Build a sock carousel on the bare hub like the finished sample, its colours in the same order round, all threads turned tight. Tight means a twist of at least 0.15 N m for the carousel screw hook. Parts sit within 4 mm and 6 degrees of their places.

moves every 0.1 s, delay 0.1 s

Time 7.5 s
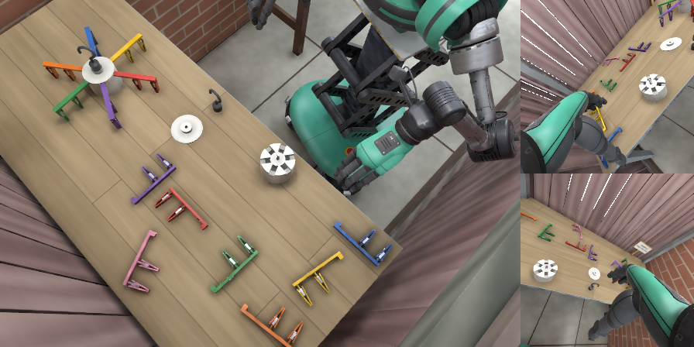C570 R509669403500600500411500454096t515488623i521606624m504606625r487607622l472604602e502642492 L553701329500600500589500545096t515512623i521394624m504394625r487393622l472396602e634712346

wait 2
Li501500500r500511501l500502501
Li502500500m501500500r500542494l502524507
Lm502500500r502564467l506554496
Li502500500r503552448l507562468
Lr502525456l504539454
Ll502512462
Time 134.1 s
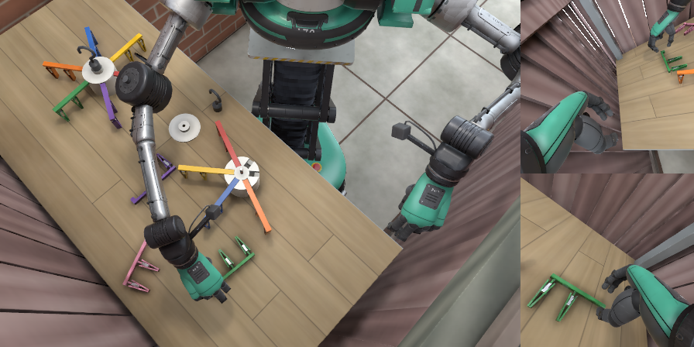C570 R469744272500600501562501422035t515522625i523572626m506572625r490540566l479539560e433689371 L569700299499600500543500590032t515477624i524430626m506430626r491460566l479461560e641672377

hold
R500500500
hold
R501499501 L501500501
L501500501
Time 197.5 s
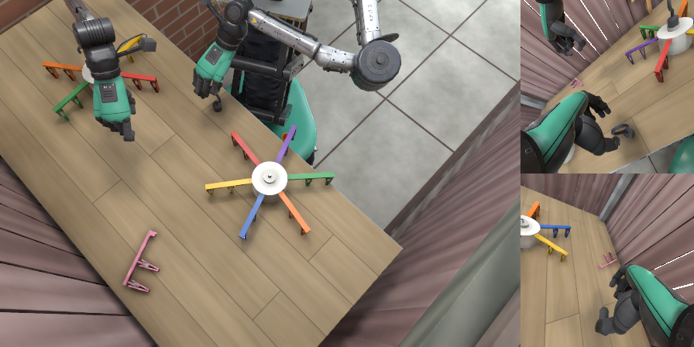C570 R422709358501600503509502400026t516518607i516576607m506544574r490540566l478539559e378677453 L465726398500600500571500570047t515484625i521422626m504422626r489449593l476452583e561685380

L500529500r499493506
L501537500r500493505l500498503
L501537500r500495504l500498503e503513506
L500537501r500496504e502512505
L500536500500501500500r500498503l500498503
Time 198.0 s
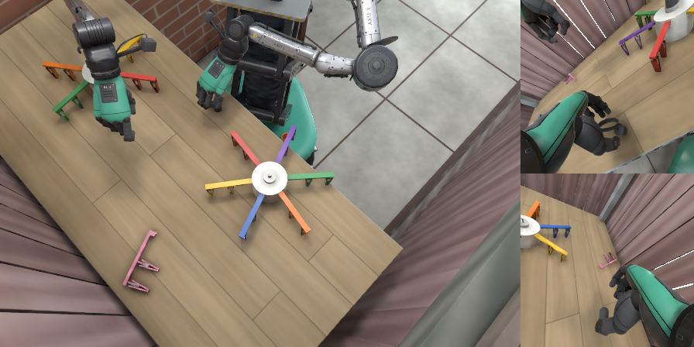C570 R422709358501600503509503400026t516518607i516576607m506544574r490540566l478539559e378677453 L465741398500600500571500570047t515484625i521422626m504422626r488439602l476447589e563690383

L500529500r500498503l500499503
L501520500r500498503l500499503
L501510501r500498503l500499503
Lr500498503l500498503
Lr500498503
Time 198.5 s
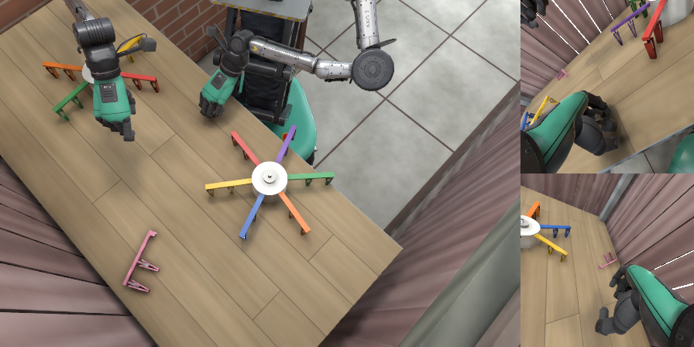C570 R422709358501600503509502400026t516518607i516576607m506544574r490540566l478539559e378677453 L465753398500600500572500569047t515484625i521422626m504422626r488435607l476444594e563695385

Lr500498503l500498503
Lr500498503l500498502
Rt501498504i500503506m500500505 Lr500498503l500498502
Rt501491512i501512514m499502521 Lr500498503l500498502
Rt501481516i505523516m499523542 Lr500497503l500498502
Rt497474512i506524510m500555545 Lr500497503l500498502
Rt499479505i506516503m501554529 Lr500497503l500498502
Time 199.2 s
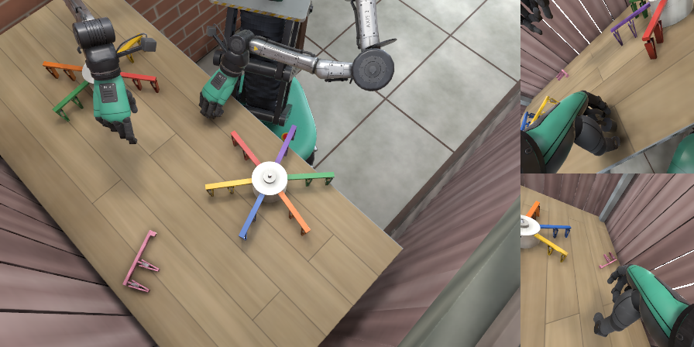C570 R422709358501600503509502400054t517505621i518594624m505553607r490540566l478539559e378677453 L465752398500600500572500570047t515484625i521422626m504422626r488431614l476440599e563695385

Rt499488500i504506500m501537510 Lr499497502l500498502
Rt500496499i502502500m501518500 Lr499497502l500498502
Lr500497502l500498502
Lt501491500i500507500m500506500r500497502l500498502
Lt501486500i501508500m500507501r500497502l500497502
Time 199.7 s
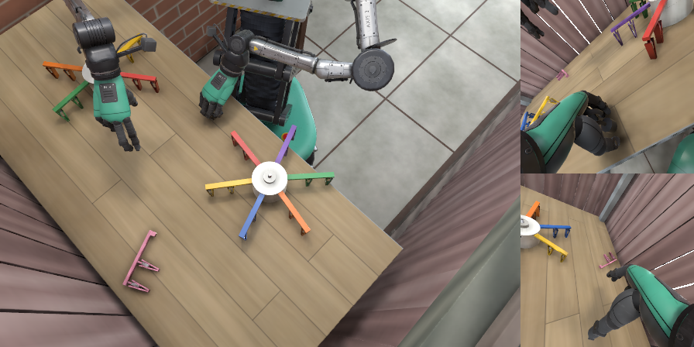C570 R422709358501600503509502400096t515488623i524605625m506606626r490540566l478539559e378677453 L465752398500600500572500570047t515484625i521422626m504422626r488426618l476437602e563695385

Li501508500m500507501r500497502l500497502
Li500508500m500508500r500497502l500497502
Li499507500m500508499r500497502l499497502
Li499505499r500497502l499497502
Lm500504499l499497501
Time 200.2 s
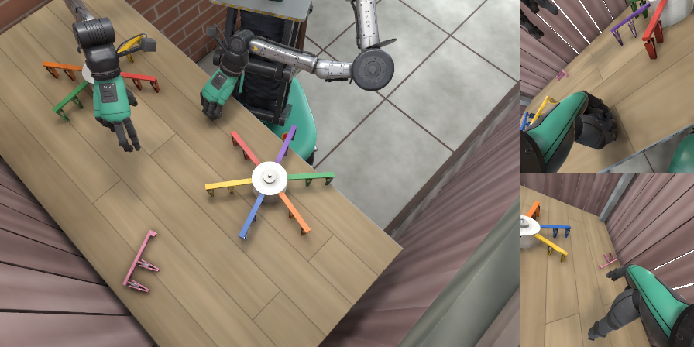C570 R422709358501600503509502400096t515488623i523604625m506606626r490540566l478539559e378677453 L465752398500600500572500570022t517471625i521435626m504434626r488421621l475432605e563695385

L500500500t500497499i500503499m500505499l500497501
Lt500496498i501503499m500506498l500497501
Lt500494498i501503499m500507498l500497501
Lt500493497i501503499m500506497l500497501
Lt499490497l500497501
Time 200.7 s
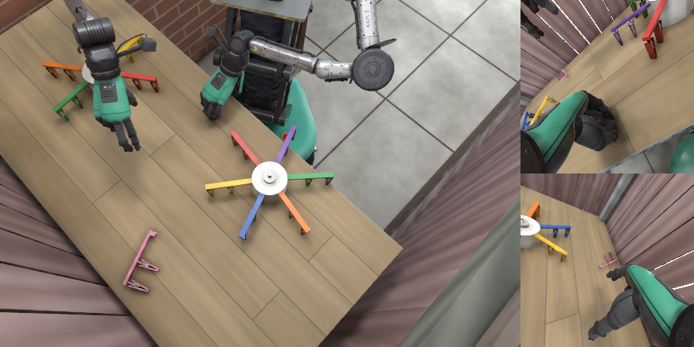C570 R422709358501600503509502400096t515488623i523604625m506606626r490540566l478539559e378677453 L465753398500600500572500570020t517472624i522438625m504437625r488419622l474427607e563695385

hold
Rt500507502i500497501m500497500 L500497500
Rt500512502i500491501m500492500 L500486500
Rt500515501i500488501m500489500 L501473499500499500500
Rt500511500i500490500m500489500 L508466493500497500500e507483494
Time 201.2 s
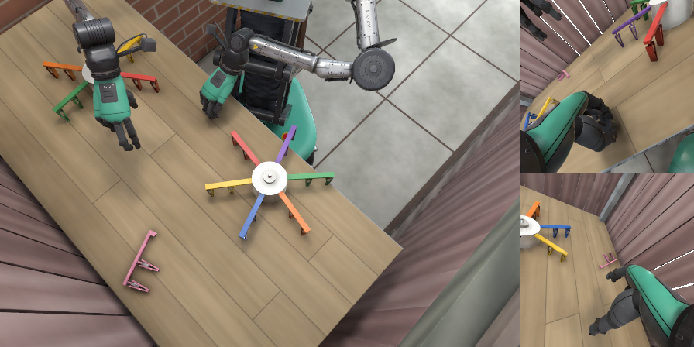C570 R422709358501600503509503400088t515497625i523598626m506601625r490540566l478539559e378677453 L465749398500600500572500570019t516471624i522438625m504437625r488419622l474425608e563695385

R503498501499501499500t500508499i500492499m500488500 L518465485500495500500e517479495
R517493507497510494500t500509500i500491500m500488500 L531469474500491500500e532479499
R533487514495519488500t500513500i500490500m500488500 L542475466500488500500e542480506
R542483518493524485500t500512500i500489500m500488500 L547477461500486500500e547478511
R544482518492525484500t500510500i500490500m500488500 L547477461500486500500e545477515
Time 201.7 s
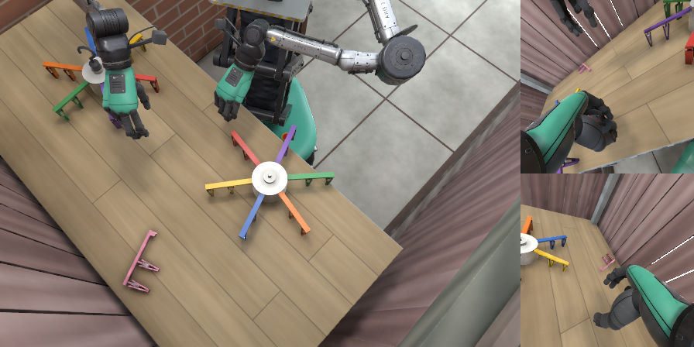C570 R432705361512599496491497400054t515514625i523582626m506583626r490540566l478539559e377678454 L479733386499600500561500579019t516471624i522438625m504437625r488419622l474425608e576685384

R543485518492525483500t500498500i500500499m500499500 L547478461500486499500e542478518
R543489518493525483500t500507499i500496499m500496499r500500499l500500499 L546478460500486499500e538477519
R542506517493524484500t500500499i500497500m500497500r500500501l501500500 L545479459500485499500
R541524516494523485500t500504500m500495500 L541480456500483500500
R537540514494521486500t500499500i500499500m500499500r500500501l500500501 L525484451500478500500
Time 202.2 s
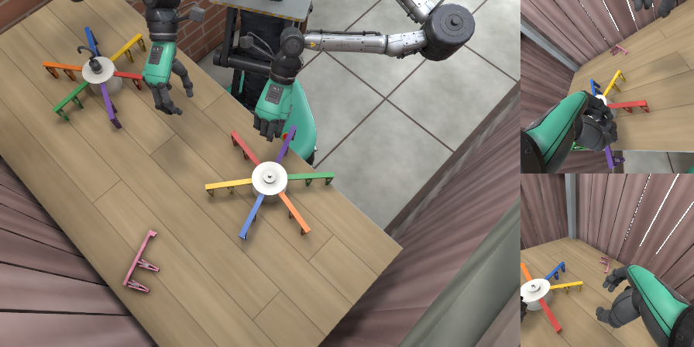C570 R454702369532590471447492415038t515521624i523574625m506573625r490540566l479539559e382684449 L503722365500600500538500592019t516471624i522438625m504437625r488419622l474425608e597674393

R534548513494520487500t501512498i500495499m500495498r500500499l500500499e526538494 L508489445500472500500
R531553512495519488500t500501500i500498500m500499500r499500500l500500501e528539497 L492494443500469499500
R530552510495517489500t500505499i500497499m500497499r500500499l500500499e530538499 L485499446499470499500
R527548502496513491500t499495501i500501500m500502501r500500501l500500501e529533500 L487513464499480499500
R523539495497508494500e525523498 L493524483499490500500
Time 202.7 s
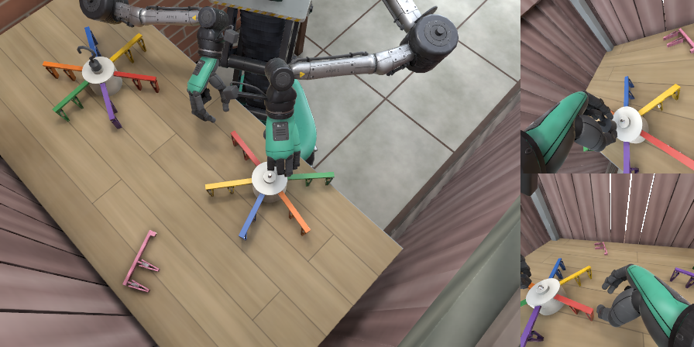C570 R472726374537579451421498438030t516526624i523570625m506570624r490540566l479539559e395704446 L503719338500600501490499600019t516471624i522438625m504437625r488419622l474425608e587673386

R514523495499504498500 L498521496
hold
L499501501
hold
hold
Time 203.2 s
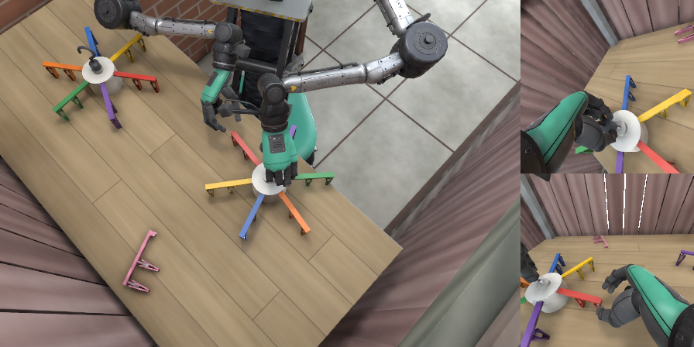C570 R477734373537577448418500443034t515522624i523571625m506572625r490540567l479539560e402710445 L503726335500600500486500599019t516471624i522438625m504437625r488419622l474425608e582677384

hold
hold
R500499499
hold
hold
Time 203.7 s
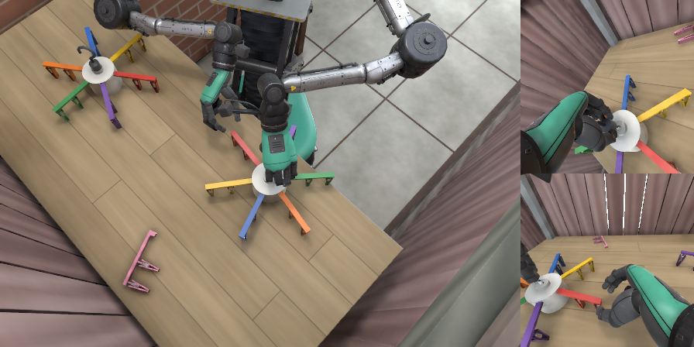C570 R477734372537577448418500443034t515522624i523571625m506572625r490540567l479539560e402710445 L503726335500600500486500599019t516471624i522438625m504437625r488419622l474425608e582677384

R500500500
hold
R502505496 L499501500
R506513489501499501500 L497504498
R508517486501498501500 L496506498
R507515488 L498506499
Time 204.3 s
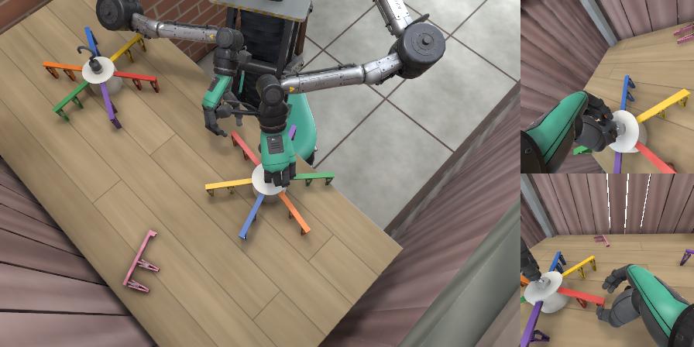C570 R478738370536578449419500442034t515522624i523571625m506572625r490540567l479539560e404711444 L502727335500600500486500599019t516471624i522438625m504437625r488419622l474425608e582677384

R505511492 L500506500
R504507496 L500507500
R502504498 L500507500
L500507500
R500500500 L500506500
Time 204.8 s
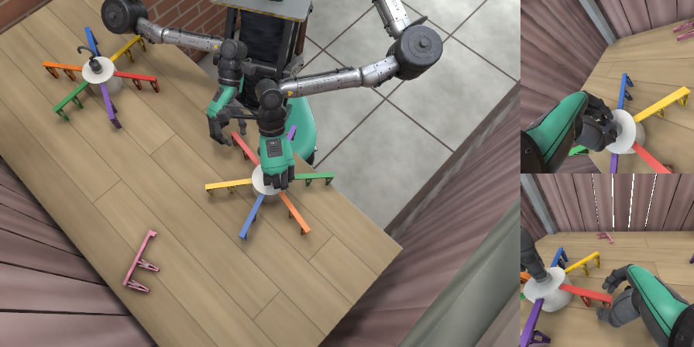C570 R480742366537578449419500441034t515522624i523571625m506572625r490540567l479539560e407712443 L501730335500600500486500599019t516471624i522438625m504437625r488419622l474425608e581679384

hold
hold
hold
Rt500503500i500499500m500497500 L500501501500522500500e517492507
Rt500509500i500493500m500492500 L500501501500544499500
Rt500512500i500490500m500488500 L502501502500555499500
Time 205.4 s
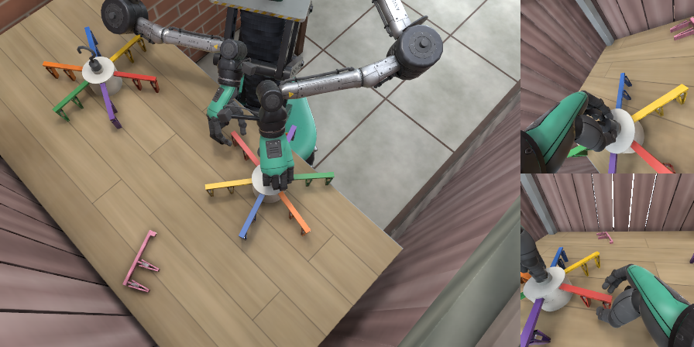C570 R480742366537578449419500441034t515522624i523571625m506571625r490540567l479539560e407712443 L501731335500600500496500600019t516471624i522438625m503437625r488419622l474425608e583678385

Rt500507500i500490500m500495500 L502502502501556500500t497497501i498498501m501499501l499497501
Rt500503500i500496500m500495500 L502502502501552501500i497497501e519485510
Ri500499500m500499500 L501501501500547501500t497495501i497498501m502499502l499497501
Rt501506498i500499499m500495498r500500499l500500499 L501500500500545501500m502502501l499496500
Rt500501500i500499500m500499500l501500500 L501500500500544501500t498493499i500502500m501504500l499496500
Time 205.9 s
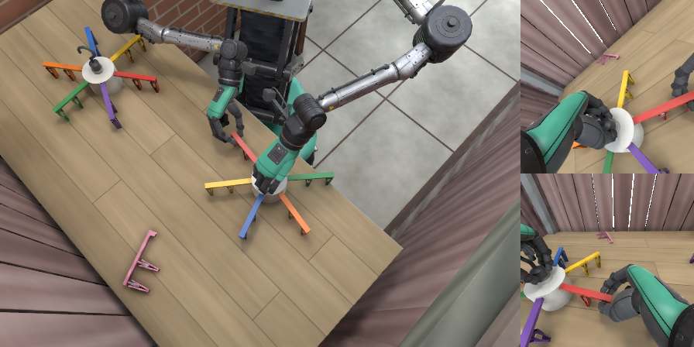C570 R480742366537578449419500441014t515532624i523561625m506561625r490540567l479539560e407712443 L502732336501600500577499563022t515471625i520435626m504434626r488419622l473421609e594672391

Rt500505499i500498500m500497499l500500499 L501500500500542501500t498493498i502503499m499507497
Rt501513496i499494499m499494498r500500497l500500498 L500500500500528501500
Rt502522491i498490496m499490495l500500497 L499500500501512501500
Rt502517494i499491497m499493497r500500497
Rt502515495m500493497r500500497l501501497
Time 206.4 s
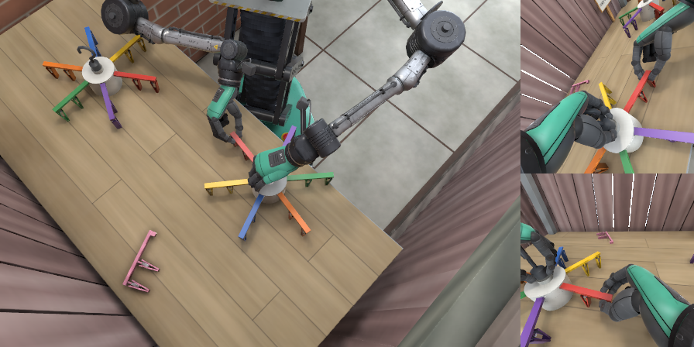C570 R480742366537578449419500441008t515536623i523560625m506557624r490540564l478539558e407712443 L502732336500600500599500513020t515471625i521436625m504435626r488419622l472418609e591673389

Rt501510497i499493498m500495498r500500497
Rt501507498i499495498m500497499r500500497l501501498 Lt498498498m500503498
Rt501505499i499496499m500499500r500500497l500500498 Lt496514499i500493500m500493499
Rt501504499l500500498 Lt497516499i499494500m501494499
Rr500501498l500500498 Lt497521499i499494499m501494499
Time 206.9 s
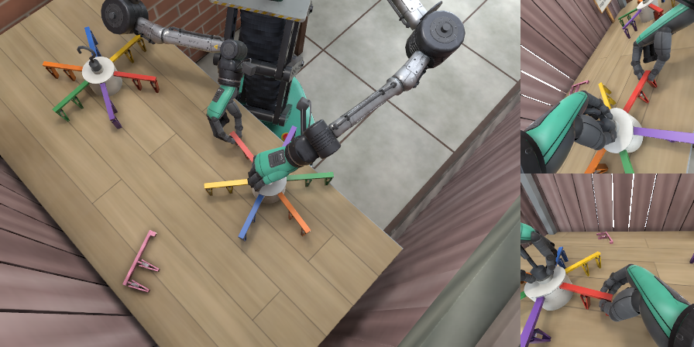C570 R480742366537578449419500441008t515536624i523560625m506557624r490540560l479540554e407712443 L502732336500600500599500512023t514473625i521435625m504434626r488419622l472418609e591674388

Rt501504499i500497499m501500500l500501499 Lt498511499i500492500m500492500
Rt501503499r500502500 Lt499501499i501492500
Rt500502499m500501500l500500501 Lt500495500
Rr499501501 Lt500494500
Ri500498500m499500500r499500501l500499502 Li500499500
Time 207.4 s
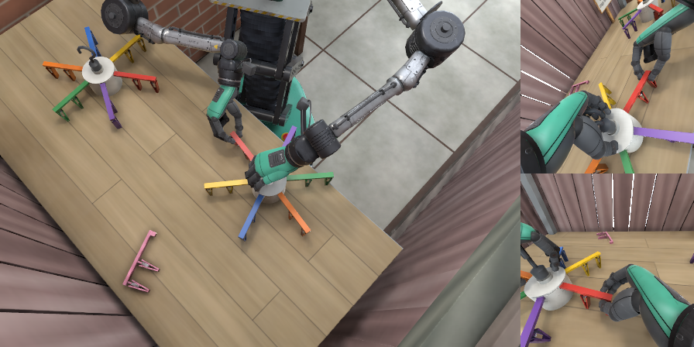C570 R480742366537578449419500441009t515535624i524560625m507557624r490541558l478541552e407712443 L502732336500600500599500512050t510488623i521423625m504423625r488419622l472418609e591674388

Rt501503500r500500502
Rm500499500r500500501 Lt500499500
Rt501504499i499497499
Rt501505499i499496499m500498500
Rt501504499
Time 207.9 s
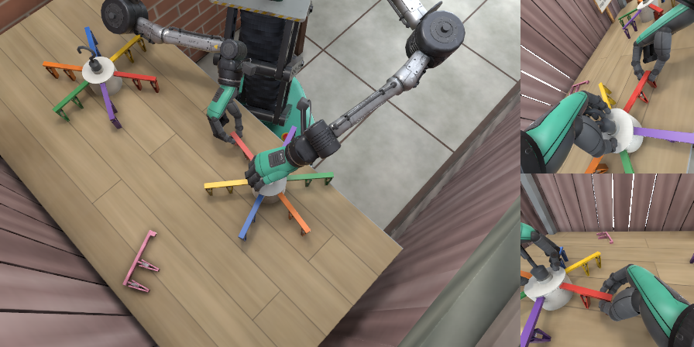C570 R480742366537578449419500441009t515535624i524561625m506557625r490542560l478540554e407712443 L502732336500600500599500512047t510484624i521422625m504423625r488419622l472418609e591674388

Rt501503499i500497499 L501489500t500499500
Rm500500499 L500467500
Rt501502500i500498500m500501500r500500501l501500501 L500447500
Rr500499502 L500441501e502478498
Rl501500502 L500451501
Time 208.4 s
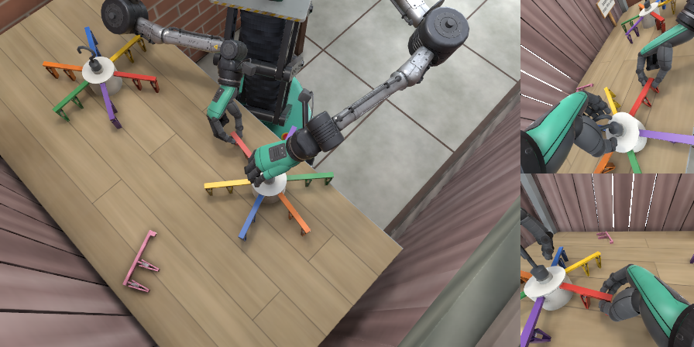C570 R480742366537578449419500441009t515535624i524560625m506557625r490542560l478540555e407712443 L502720336500600500599500512046t510484624i521422625m504423625r488419622l472418609e592670388

Rt500502499i499499499r500499502 L500474501
Rt500501499
Ri500499499r500500502l500499501
Rl500499501
Rt501504500i500498500m500499500
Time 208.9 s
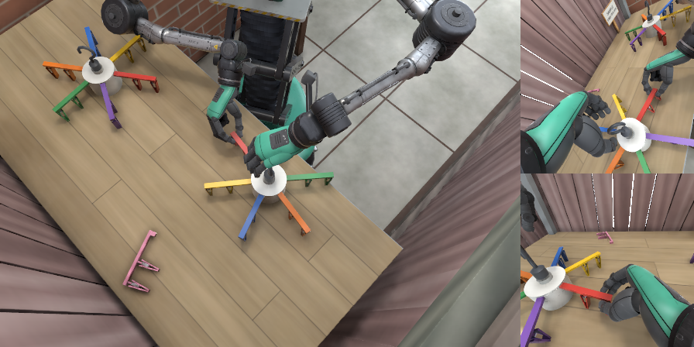C570 R480742366537578449419500441010t515534624i523560625m506558625r490540563l479540557e407712443 L502707336500600500599500512046t510484624i521422625m504423625r488419622l472418609e592665388

Rt501505499m500498499r500500499l500500499
Ri499497499r500501498l500501498 L499500500
hold
Rt500503499m500499500r500501498
Rt500502499r500500499
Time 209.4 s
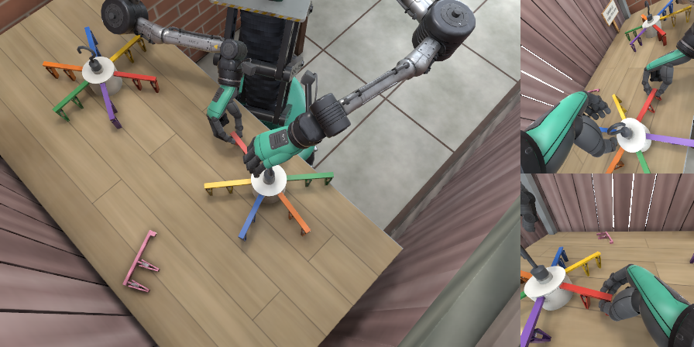C570 R480742366537578449419500441008t515535624i523560625m506557625r490541562l478540556e407712443 L502707336500600500599500512046t510484624i521422625m504423625r488419622l472418609e592665388

Rt501502500i500498500r500499500l501500501
Rt501502500m500501500r500499501 L500499500500498500500t505499501i503501500m502502500r500517493l502514499
Rt501502500r500500502 L501501497500481500500t505493501i503507500m502507500r502541462l506540481
Rr500500502l500500501 L503502494499462500500t504489500i502511500m502512500r502537445l507542455
Rm500499500l500499501 L504501496499451500500t501489500i500512500m501512500l504526453
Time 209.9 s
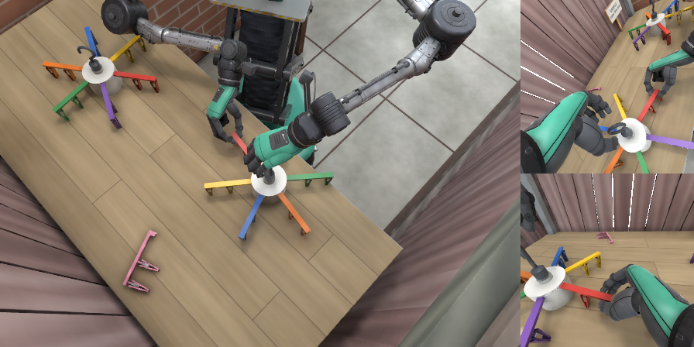C570 R480742366537578449419500441010t515534625i524560626m506557625r490541562l479540556e407712443 L502708335500600501598500522043t514482624i524424625m506425625r488440612l475435607e593665388

Rt500501499m500499500l500499501 L502499500499449500500t500497500i500501500m500501500
Ri500499500r500500501 L501499501499448500500t500501500i500501500m500501500
Rl500500501 L500499501499448500500t500497500i500504500m500503500l500499498e487495490
Rt500502500 L499499501499447500500t501491498i499506499m500506499r500500499l501499499
L500499501499447500500t500499500i500501500m500501500r501500500
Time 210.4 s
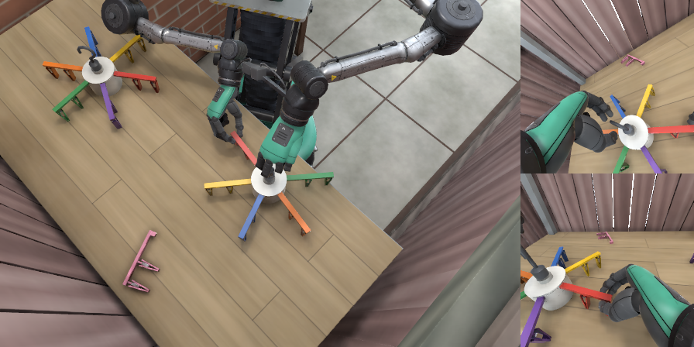C570 R480742366537578449419500441010t515534624i524560626m506557625r490540564l479539558e407712443 L503708335500600501544499590025t515474624i524433625m506434625r490460566l478461560e594662389

L500499502500447500500t500499500i500501500m500501500e463498479
L499499502500447499500t500491498i500505499m500505498r500500499l500500499
L498499503500447499500t500499500i500502500m500501500r499500500l500501500e452496480
L498501503501447499500t500493498i499504499m500504499r499500499l500500499e453486484
Rr500500501 L498507502501447499500t500505502i500498501m500497502r500500501l500500501e453476488
